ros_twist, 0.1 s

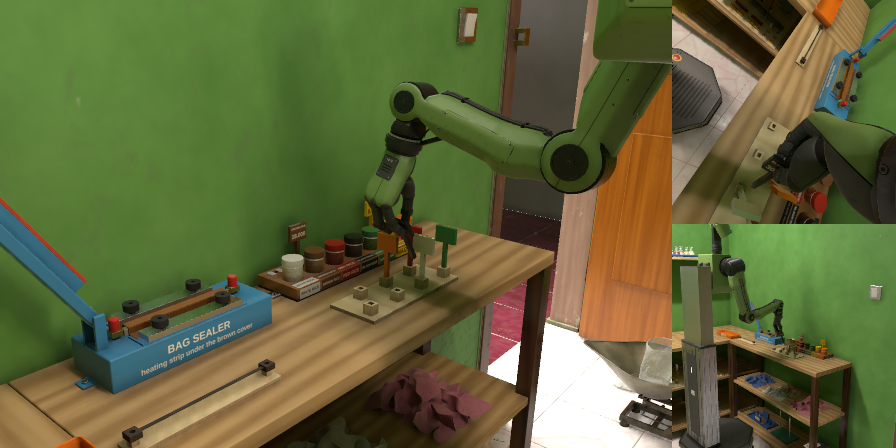R 485 -140 958, 6 -51 -86, 23 85 -48, 5, tips 15 37 123, 24 56 125, 7 57 125, -10 42 59. Base. Camera -103 839 1320, 57 -76 -30, -80 -60 1

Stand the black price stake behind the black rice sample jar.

twist: {linear: {x: 0.034, y: -0.021, z: 0.139}, angular: {x: 0.10, y: -0.41, z: -0.51}}
gripper: {position: 0.000}
thumb: {thumb_x: 0.000, thumb_y: 0.000, thumb_z: 0.000}
index: {index_x: 0.000, index_y: 0.000, index_z: 0.000}
middle: {middle_x: 0.000, middle_y: 0.000, middle_z: 0.000}
ring: {ring_x: 0.000, ring_y: 0.000, ring_z: 0.000}
cmd_vel: {linear: {x: 0.000, y: 0.000}, angular: {z: 0.00}}
